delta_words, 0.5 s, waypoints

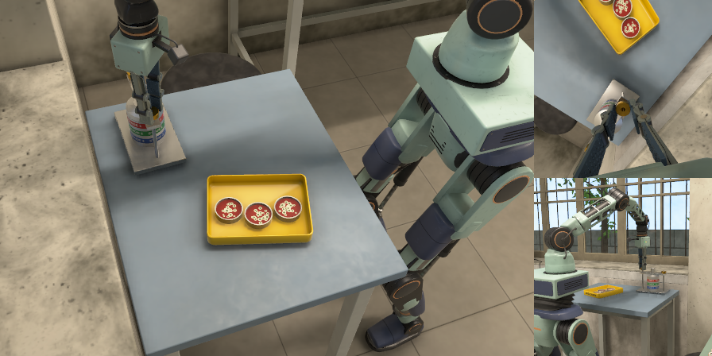R -179 770 786, 0 100 0, -32 0 -95, 28. Base. Camera 929, 4 78 63, 100 -5 0

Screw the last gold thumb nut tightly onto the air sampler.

R left 1 down 10 close 8 B500500500
